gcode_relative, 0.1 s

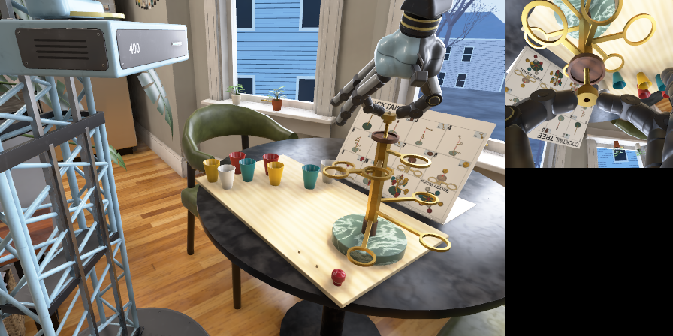R 652 130 338, -2 38 -93, -99 8 6, 21, tips 0 -25 158, 30 95 176, 0 19 161, -30 108 170. Base. Camera 452 -562 513, -11 91 -41, 99 12 -1

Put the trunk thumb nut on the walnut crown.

G91 G1 X0.7 Y0.0 Z-3.9 A0.0 B0.0 C0.0 S6.0
